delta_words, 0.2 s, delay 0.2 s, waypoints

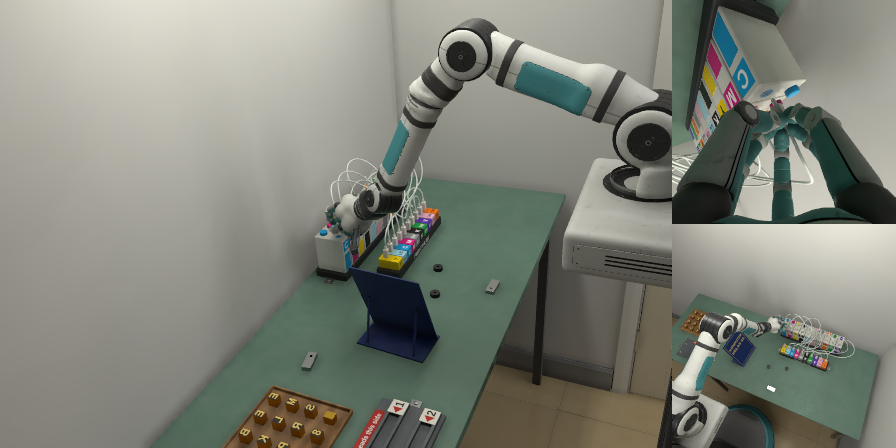R -80 805 1488, -48 58 66, -36 -82 45, 5, tips 0 -9 142, 12 -4 148, 9 7 143, -9 7 143, -12 -4 148. Base. Camera 1775, -5 48 88, 99 10 0

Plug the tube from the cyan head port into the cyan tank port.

R right 4 down 16 tipaway 1 tipleft 1 close 5t500505496i477508484m491492493r509491492l521507485 B500500500
